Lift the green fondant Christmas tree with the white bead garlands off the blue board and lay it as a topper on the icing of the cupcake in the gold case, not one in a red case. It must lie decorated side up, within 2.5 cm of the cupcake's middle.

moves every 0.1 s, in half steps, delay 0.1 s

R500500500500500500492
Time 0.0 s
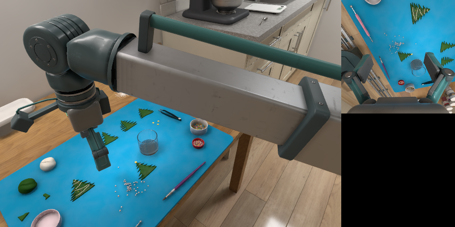C538 R455583325495600499445498583096e481532318

R494504503498498504500
R485512507493496509484
R475522512490492517500
R468528517486490525491
R464534519483488532500
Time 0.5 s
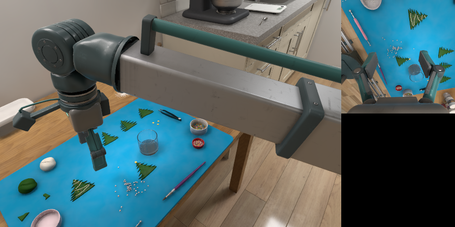C538 R452586326489599495442498582079e481534321

R462540518480488538500
R462546518478488540500
R460550520478490542500
R460556520472488537500
R460562520469484529500
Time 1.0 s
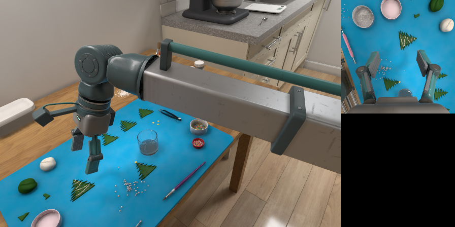C538 R443596331462590477436493577072e487546333

R464564519468484521500
R468562517472486515500
R475552512481492508500
R481540510490496503500
R487524505
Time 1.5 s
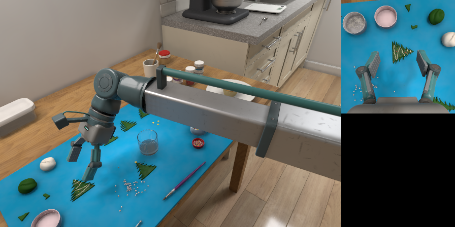C538 R436609335454577456430499571072e485565348

hold
hold
hold
R496510498
R490522495
R483536492
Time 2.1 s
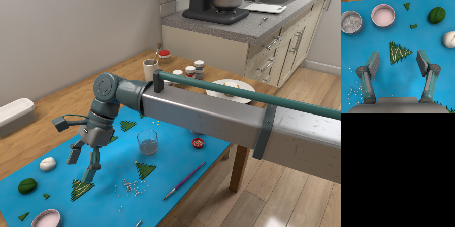C538 R435612335454577455429499571072e483569349

R481544490
R483546490
R488542495
R494530497
R498518500
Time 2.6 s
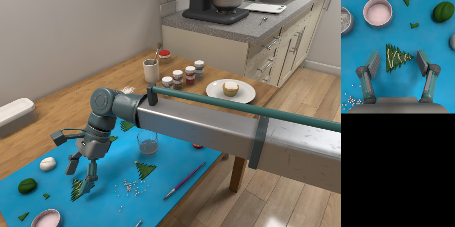C538 R431621333454577455429500571072e480577348

hold
hold
hold
R502500500500500500482
hold
hold
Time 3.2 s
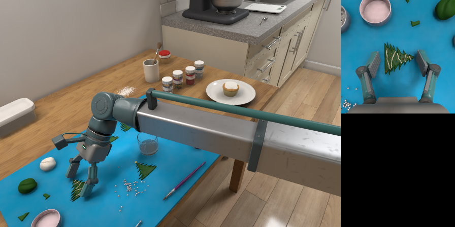C538 R431623333454577455429499571072e479579348

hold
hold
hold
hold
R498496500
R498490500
